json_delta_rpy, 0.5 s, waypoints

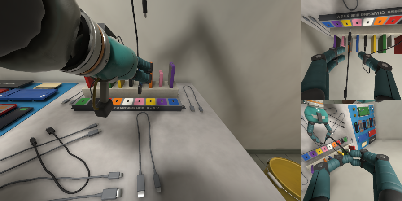R 505 47 433, 0 64 -77, 23 74 63, 0, tips 0 -6 130, 12 3 130, -12 4 131. L 455 46 170, 85 -18 -49, 21 98 0, 32, tips 0 25 146, 12 -24 147, -12 -24 146. Base. Head 0 33. Camera 197 0 260, 84 0 -54, 0 -100 0

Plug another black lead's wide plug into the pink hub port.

{"right": {"position": {"x": -0.1, "y": 0.0, "z": -0.6}, "rotation": {"roll": -0.5, "pitch": -0.1, "yaw": -0.2}, "thumb": {"thumb_x": 0.0, "thumb_y": 8.0, "thumb_z": -5.4}, "index": {"index_x": 0.0, "index_y": -5.2, "index_z": -3.7}, "middle": {"middle_x": 0.0, "middle_y": -7.1, "middle_z": -4.3}}, "left": {"position": {"x": 3.8, "y": -5.4, "z": -33.2}, "rotation": {"roll": 1.7, "pitch": 0.5, "yaw": -3.5}, "thumb": {"thumb_x": 0.0, "thumb_y": 0.5, "thumb_z": 0.1}, "index": {"index_x": 0.0, "index_y": -0.2, "index_z": 0.1}, "middle": {"middle_x": 0.0, "middle_y": -0.4, "middle_z": 0.4}}, "base": {"forward": 0.0, "left": 0.3, "turn_left": 0.0}, "head": {"pan": -0.1, "tilt": 0.0}}
